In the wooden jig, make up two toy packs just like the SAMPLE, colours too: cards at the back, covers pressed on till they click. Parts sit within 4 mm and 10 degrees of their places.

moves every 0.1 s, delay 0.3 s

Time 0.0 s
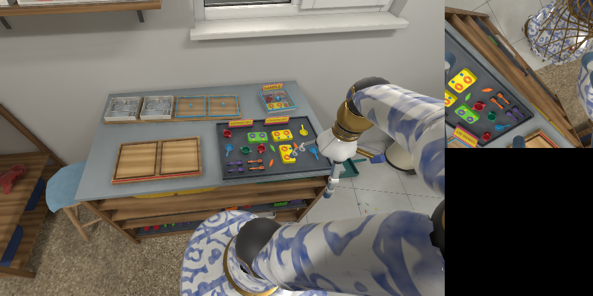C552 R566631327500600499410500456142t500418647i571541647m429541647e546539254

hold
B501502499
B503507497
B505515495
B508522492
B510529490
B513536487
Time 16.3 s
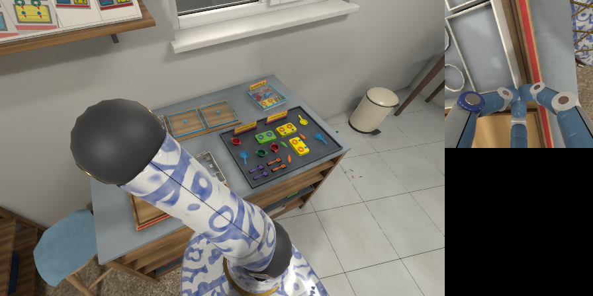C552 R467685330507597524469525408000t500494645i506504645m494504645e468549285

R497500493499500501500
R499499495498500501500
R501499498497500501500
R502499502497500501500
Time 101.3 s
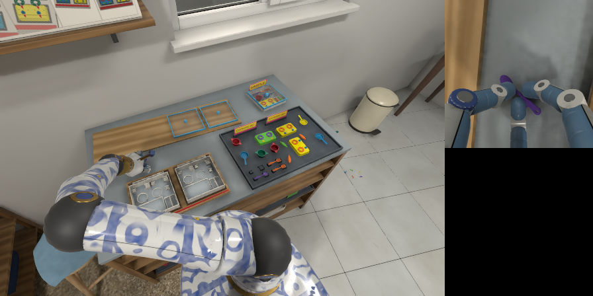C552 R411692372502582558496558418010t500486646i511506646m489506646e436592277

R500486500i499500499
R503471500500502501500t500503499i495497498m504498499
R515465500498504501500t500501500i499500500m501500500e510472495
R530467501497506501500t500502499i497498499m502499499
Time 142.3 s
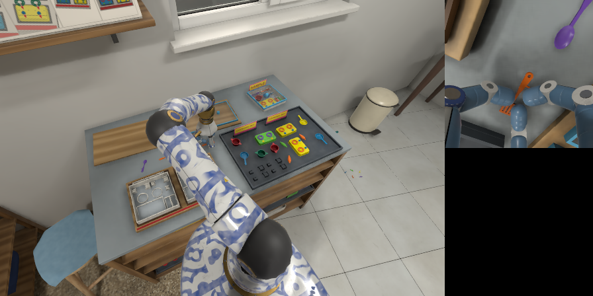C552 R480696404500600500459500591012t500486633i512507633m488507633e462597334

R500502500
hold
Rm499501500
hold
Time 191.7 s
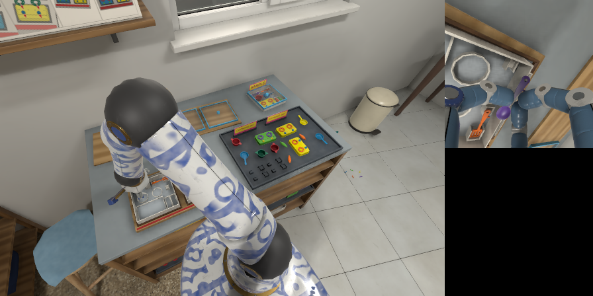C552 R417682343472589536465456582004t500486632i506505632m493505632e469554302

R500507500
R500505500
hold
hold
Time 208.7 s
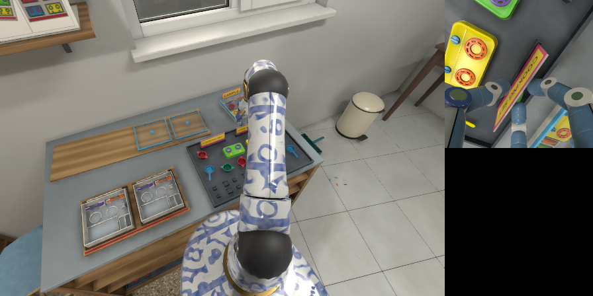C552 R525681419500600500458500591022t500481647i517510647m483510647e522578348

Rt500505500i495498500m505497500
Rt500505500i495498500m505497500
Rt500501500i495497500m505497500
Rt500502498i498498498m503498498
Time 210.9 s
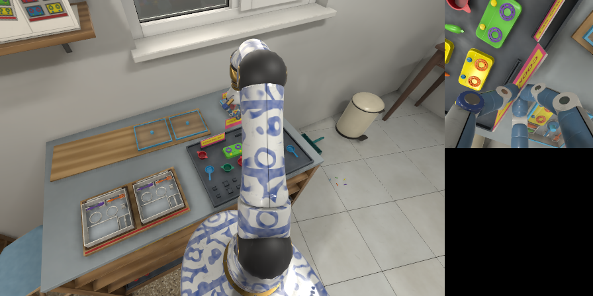C552 R509660409501600501458500591001t500491647i507505646m494505646e514561336

R445499467499500499500
R446500467m507494495
R445500467
R445500467500500500500
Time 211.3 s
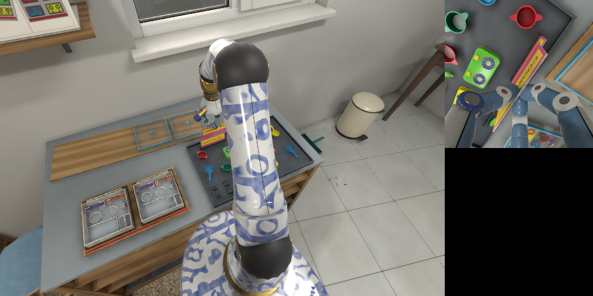C552 R485660395502600501458500591001t500491647i507505646m494505646e503554328

R445499467500500499500
R446499467
R445500467
R445500467500500499500
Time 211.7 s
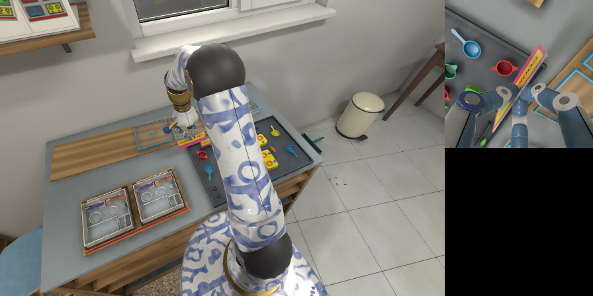C552 R462660381504600501458500591001t500491647i507505646m494505646e492551321

R445499467
R446500467
R446500467500500500500
R446500467
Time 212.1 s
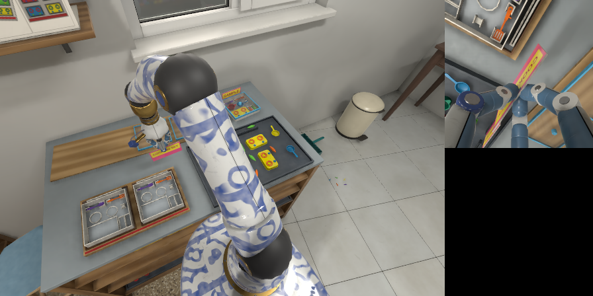C552 R438660367506600502458501591001t500491647i507505646m494505646e481553315

R445499467500500500500
R446499467500500499500
R447501468
R451507471
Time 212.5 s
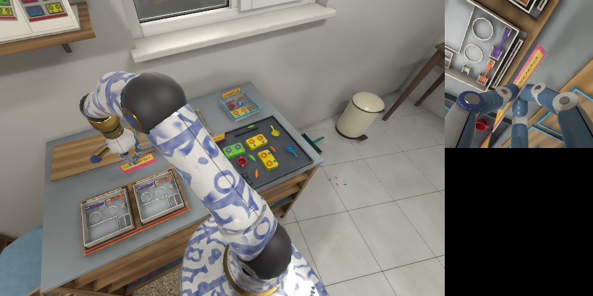C552 R414660352507600502458501591001t500491647i507505646m494505646e469558310

R459513475
R475521485
R489525494
R497517499
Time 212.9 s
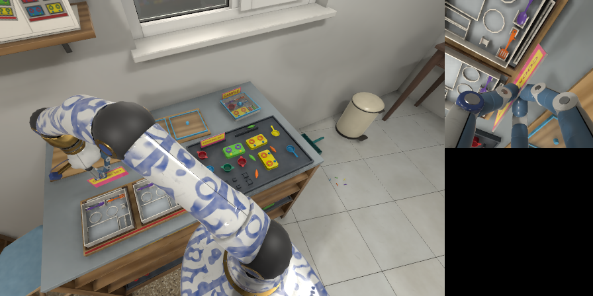C552 R392661339508600502458501591001t500491647i507505646m494505646e455568305

R499506500
R501501500500500500500
hold
hold
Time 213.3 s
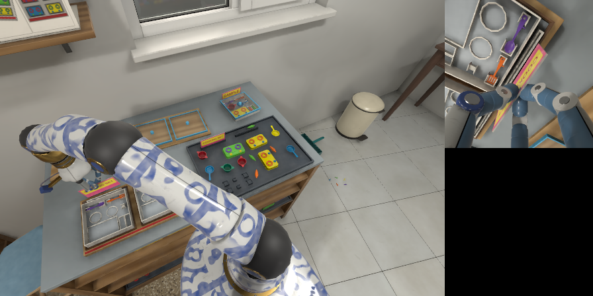C552 R385669334508600502458501591001t500491647i507505646m494505646e450576304

R500499500
hold
R500499500
hold
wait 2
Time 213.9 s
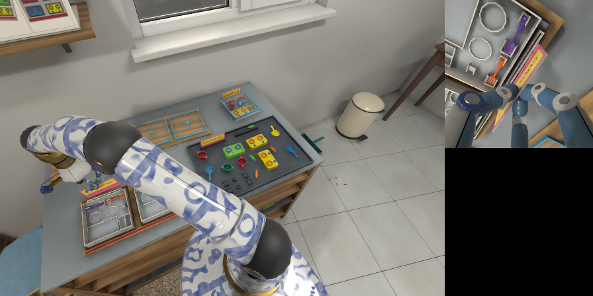C552 R385669334508600502458501591001t500491647i507505646m494505646e450576304

R498509500498500499500
R495517500497500499500
R496517500
R498510500
R498505499
R497506498499500501500
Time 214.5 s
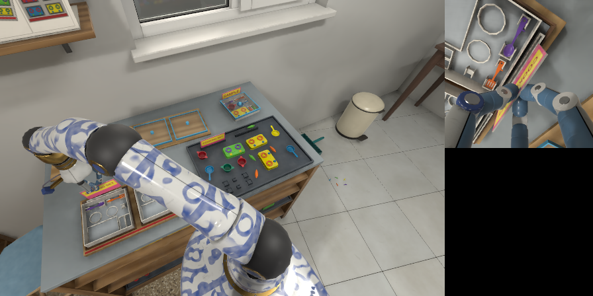C552 R384673334509600500458504591001t500491647i507505646m494505646e448580305

R498508499498500503500
R502507501498500505500
R503506502498500505500
R503505501498500504500t500505497i495496497m505496497
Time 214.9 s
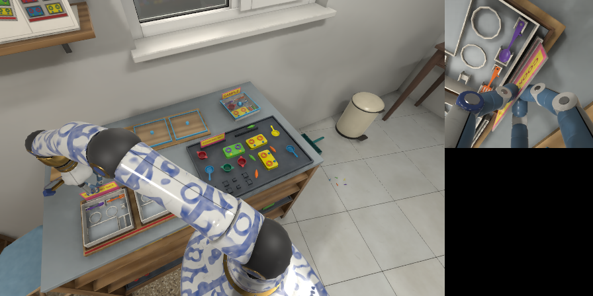C552 R382676334509600499458504591000t500491647i506505646m494505646e447582306

R502504500t500502499i498499499m502499499
Rt500499500i501500500m499500500
Rt500499500i501501500m499501500
Rt500498500i502501500m498501500
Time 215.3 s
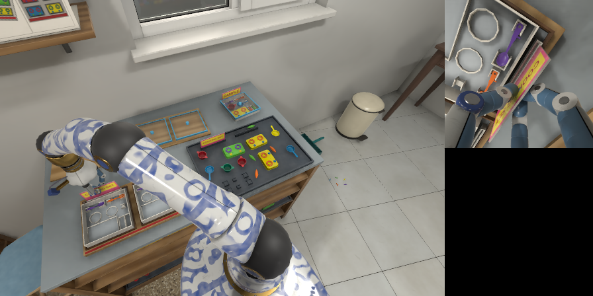C552 R383679334502600496458504590000t500491647i506505646m494505646e449580308

Rt500498500i502501500
Rt500495500i505502500m495502500
Rm495502500
Ri504501500
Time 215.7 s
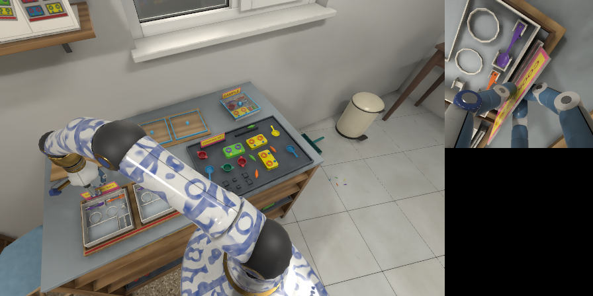C552 R383679334502600496458504590005t500488647i508506646m492506646e450580308

hold
Rm498500500
hold
hold
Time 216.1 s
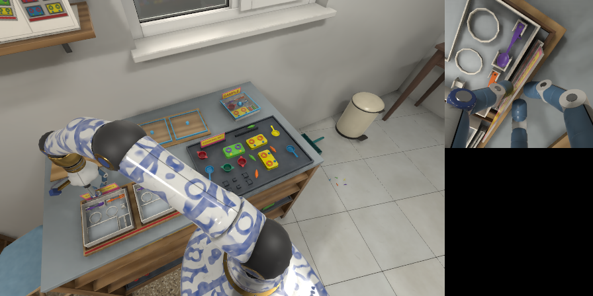C552 R383679334502600496458504590014t500484647i513508646m488508646e450580308

R501496500t500501499m501500500
R502494500t500504499i499499500m502499500
R502494499t500503499m501499500
Rt500505498i495497498m505497498
R501499499t500501500i498499500m502499500
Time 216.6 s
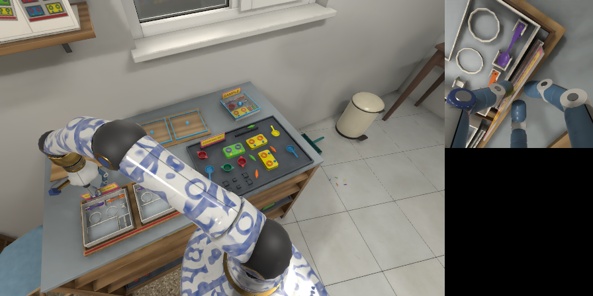C552 R383679334502600496458504590015t500484647i513508646m486508646e450579308

Rt500501500i498499499m503499499
Rt500504498i495497497m506497497
R500499500t500506498i494496497m506496497
R500496499
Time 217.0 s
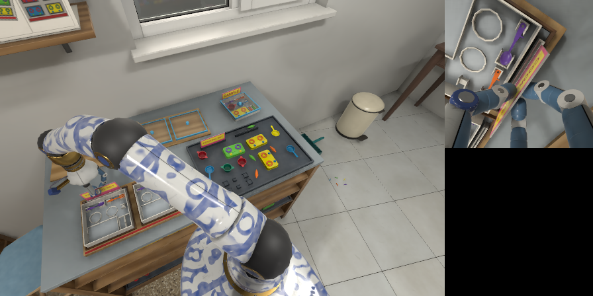C552 R384677334502600496458504590008t500489645i510506645m490506645e450578308

R500494499i497498499
R501495499t500505498
Ri497497498m503497498
Ri496497498m504497498
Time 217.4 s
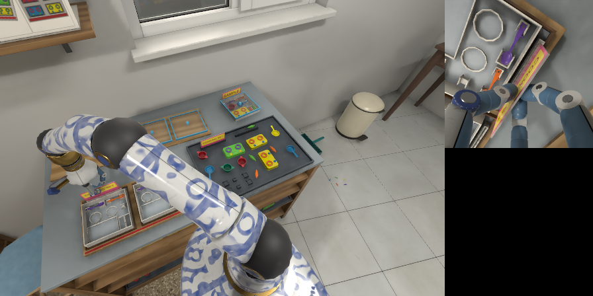C552 R384676334502600496458504590002t500490646i507505644m493505644e451578308

hold
R499500501
R498501502499500497500
R498502502498500495500
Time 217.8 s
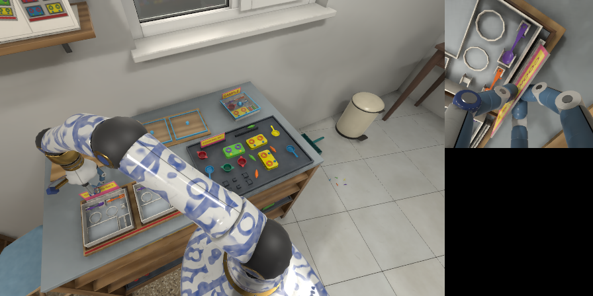C552 R384675334502600496458504590002t500490646i507505644m493505644e451577308

R498505501499500496500
R499505500500500497500
R498504499
R498504498500500500500
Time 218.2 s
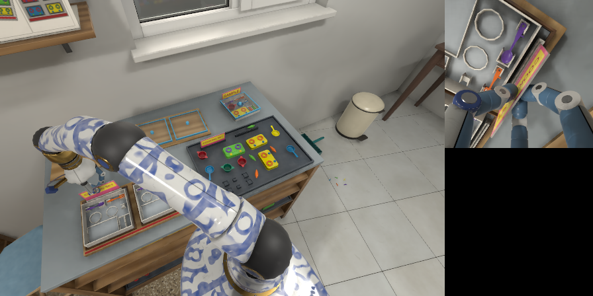C552 R384676334506600494458508590002t500490646i507505644m493505644e449581308

R499504499500500502500
R501505501499500504500
R502505501498500504500
R502504501498500503500
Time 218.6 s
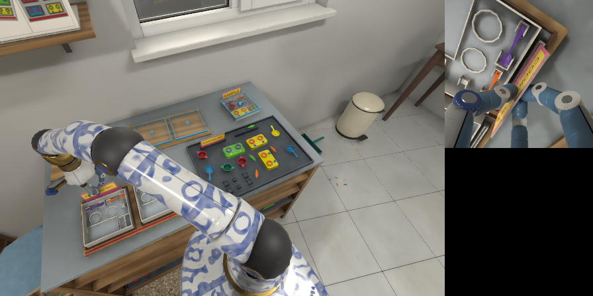C552 R383678334508600494458508590002t500490646i507505644m493505644e447584308

R501502501499500502500
R501501500
hold
hold
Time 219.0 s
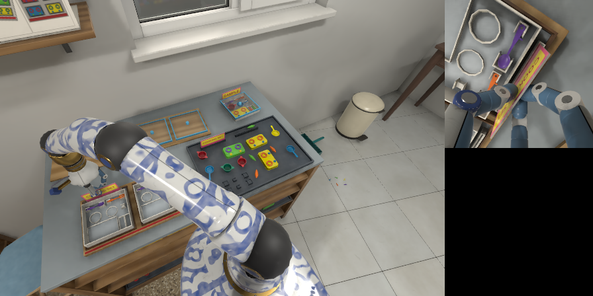C552 R383680334503600492458508590002t500490646i507505644m493505644e449582310

Rt500504498m503497498
Rt500501499i499499499m501499499
Rt500499500i501500500m499500500
Rt500499500i501501500m499501500
Rt500498500i502501500m498501500
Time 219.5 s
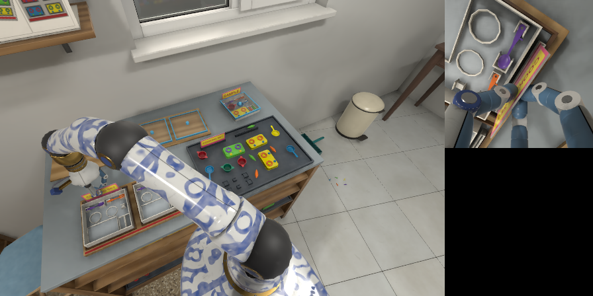C552 R383680334502600492458508590002t500490646i507505644m493505644e449582310

Rt500498500i502501500m498501500
Ri502501500m498501500
Rt500498500i502501501m497501501
Rt500498500i503501501m497501501
Ri503501502m497501502
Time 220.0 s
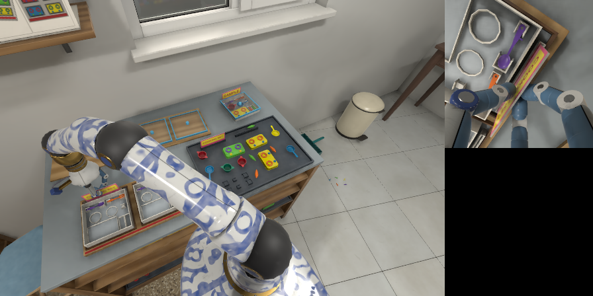C552 R383680334502600492458508590006t500488646i509506644m491506645e449582310

Rt500498500i503501501m497501501
Rt500499501i502501501
hold
R500497500t500497500i503502500m497502500
R500485501t500491500i508504500m492505500
R504473503t500486500i512507500m488507500
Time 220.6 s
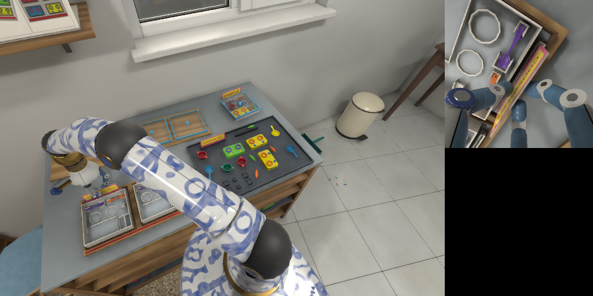C552 R383680334502600492458508590015t500484647i513508646m487508646e449582310

R521475513501498500500t500483500i515508500m485508500
R539485524501497499500t500483500i516509501m484509501
R550493531501496498500t500485500i514508501m486508501
R554498533501496498500i510506500
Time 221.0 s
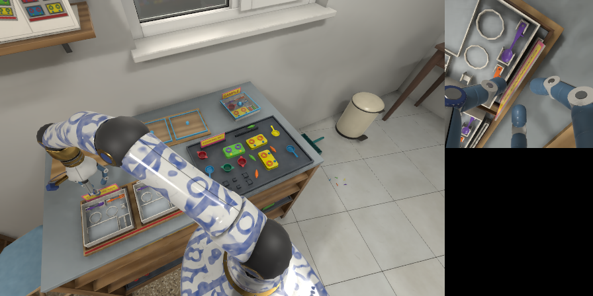C552 R385673335502600492457508590036t500473647i522513646m478513646e451578310

R555500534501495498500m495503500
R556500535502495498500
R555500535502495497500
R555500534501494497500e527490515
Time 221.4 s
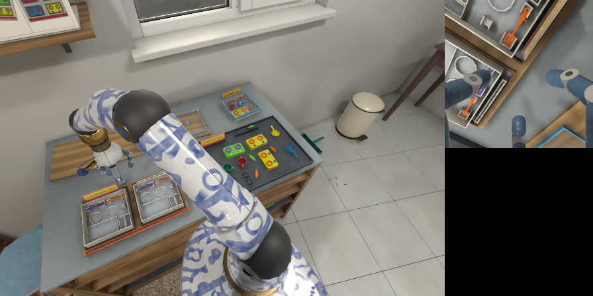C552 R407670349504600494452507588071t500456647i538522647m463522647e462567314

R555500534501494497500e527492515
R555500535502494497500
R555500535502494497500
R555500534502494497500
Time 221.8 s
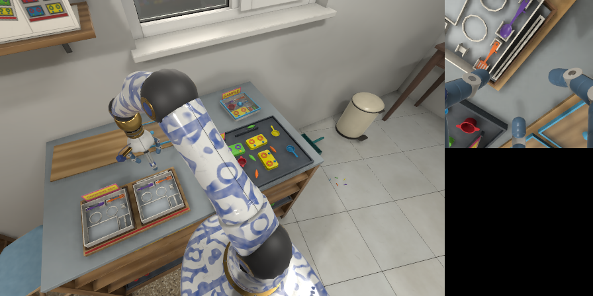C552 R431671363507600497445507583074t500455647i539523647m461522647e474561320

R555500534502494497500
R555500534502494497500
R555500534502494497500
R555500534502494497500
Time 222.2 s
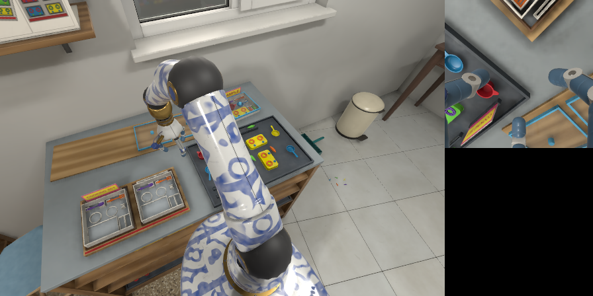C552 R454671378511599500438507578074t500455647i539523647m461522647e485559325

R555500534502494497500
R555500535502494497500
R555500534501495497500
R555500534501495497500
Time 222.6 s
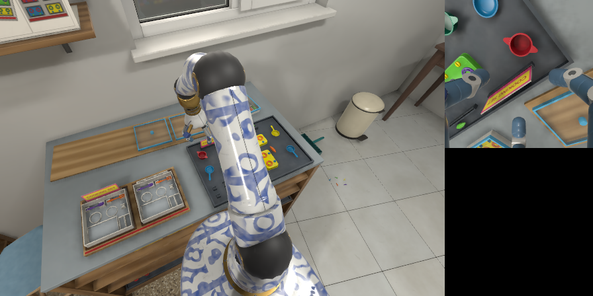C552 R478671393514599503431508572074t500455647i539523647m461522647e495559331

R555499534502494497500
R555499534502495498500
R555500534502495498500
R555502533502496498500
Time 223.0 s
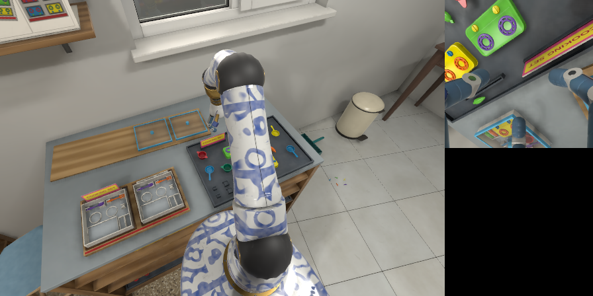C552 R502671408518598506426510566074t500455647i539523647m461522647e505563337

R548510529501496498500
R539519524501497498500
R523527515502498498500
R508528506502498498500
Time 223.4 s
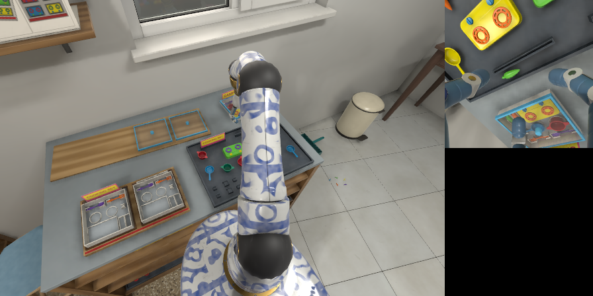C552 R523671421520598508422511561074t500455647i539523647m461522647e516571344

R501519501
hold
hold
hold
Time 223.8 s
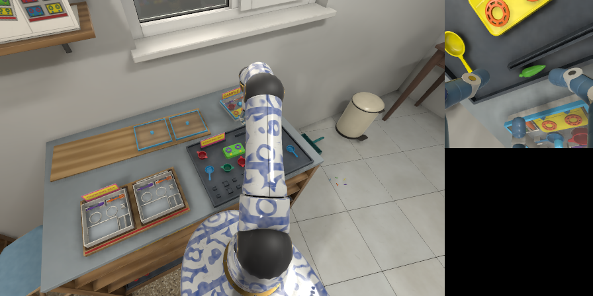C552 R534682428522597510419512558074t500455647i539523647m461522647e521582350

hold
R498505499
R497511499
R498513499
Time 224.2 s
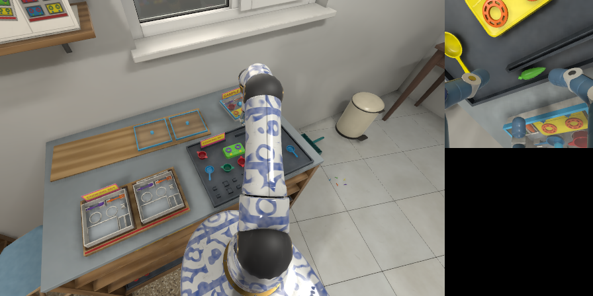C552 R534683428522597510419512558074t500455647i539523647m461522647e520583350

R500512500
R501510501
R502507501
R503503501
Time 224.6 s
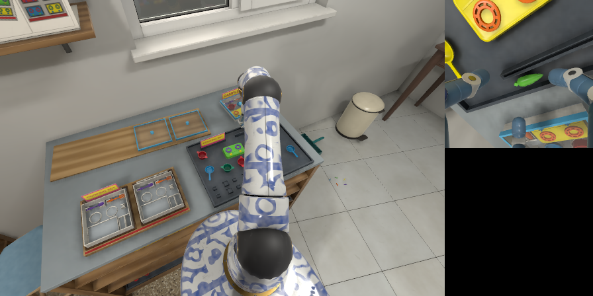C552 R533687428522597510419512558074t500455647i539523647m461522647e520585351

R504501502
R506500503
R507500504
R508500505
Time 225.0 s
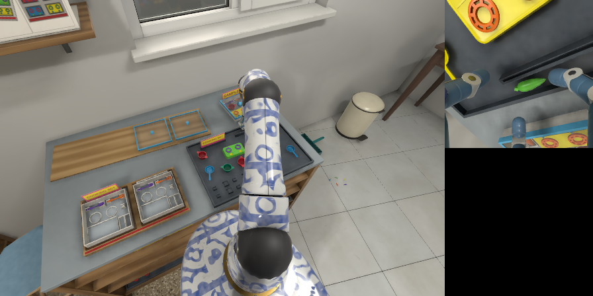C552 R534690428522597510419512558074t500455647i539523647m461522647e520587352

R509500505
R510499505
R509500504
R509500504
